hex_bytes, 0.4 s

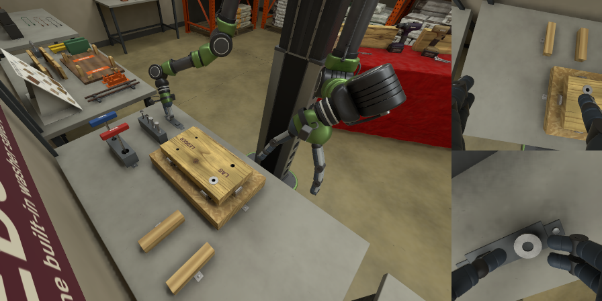R -297 704 909, 0 100 0, -42 0 91, 44, tips 0 -31 129, 12 30 131, -12 30 131. L 158 392 302, -30 88 -36, -77 0 64, 126, tips 0 75 145, 12 -73 147, -12 -74 147. Base. Camera 1525, 1 73 68, 100 -2 0

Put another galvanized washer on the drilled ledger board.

8057FF825800800800A5E800800800800800800800800800800800800800800800000800800800800800800800800800800800800
